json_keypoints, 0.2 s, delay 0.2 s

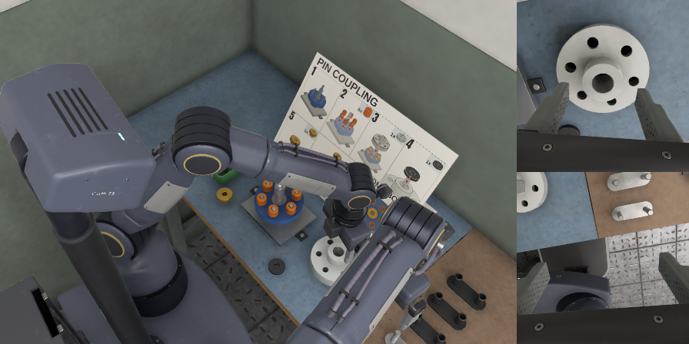R 351 -231 276, 0 0 -100, 0 -100 0, 110. L 439 -52 94, -1 0 -100, -17 -99 0, 66. Base. Camera -32 -420 1133, 34 49 -80, 82 -57 0
{"right": {"points": [351.5, -231.0, 396.3, 351.2, -165.9, 276.4, 351.2, -295.9, 276.2]}, "left": {"points": [439.9, -51.9, 214.1, 432.1, -94.0, 94.1, 446.3, -9.4, 94.2]}, "base": [0.0, 0.0, 0.000]}

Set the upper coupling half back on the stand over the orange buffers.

{"right": {"points": [351.4, -230.9, 396.3, 351.3, -165.9, 276.3, 351.3, -295.9, 276.3]}, "left": {"points": [440.1, -52.3, 187.6, 432.3, -94.4, 67.6, 446.5, -9.8, 67.7]}, "base": [0.0, -0.1, 0.000]}
